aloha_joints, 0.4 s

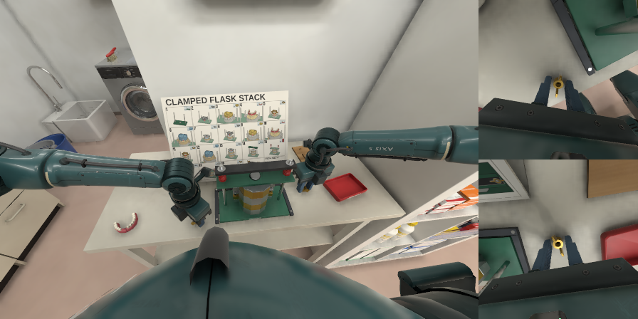R joints 90 58 -114 109 -98 68 -137, 415 -281 14, 0 -1 -100, 16 -99 1, 27. L joints 84 32 -108 118 75 -74 42, 344 91 17, 0 0 -100, -72 -69 0, 27. Torso joints 422. Base. Head -7 46. Camera 109 -10 501, 69 -9 -72, -12 -99 0
[1.462, 0.562, -1.880, 2.062, 1.313, -1.296, 0.740, 0.25, 1.578, 1.020, -1.994, 1.896, -1.715, 1.178, -2.398, 0.25, 0.422, 0.000, 0.000, 0.000, -0.124, 0.797]

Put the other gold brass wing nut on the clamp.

[1.469, 0.564, -1.874, 2.068, 1.322, -1.302, 0.741, 0.13, 1.586, 1.024, -1.989, 1.901, -1.709, 1.188, -2.399, 0.13, 0.422, 0.000, 0.000, 0.000, -0.121, 0.797]
